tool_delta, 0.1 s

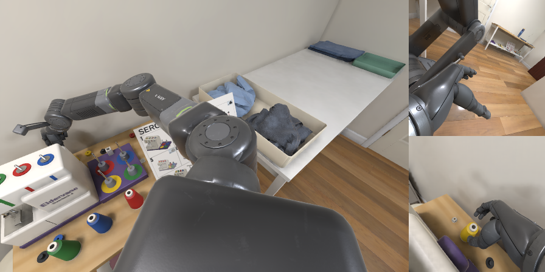R -586 539 394, -14 96 -25, -87 0 50, 54, tips 15 12 124, 24 81 125, 6 81 125, -10 40 66, -22 39 60. L 5 880 -423, 65 47 -60, -68 3 -73, 96, tips 15 12 123, 21 -106 124, 4 -106 125, -13 -107 122, -28 -104 102. Base. Head -77 49. Camera 1419, 1 75 66, 100 -2 0

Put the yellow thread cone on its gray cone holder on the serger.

R492500522500500500499t500500500i500500500r500500500l500500500 L500500500500500500500 B500500500 E501500
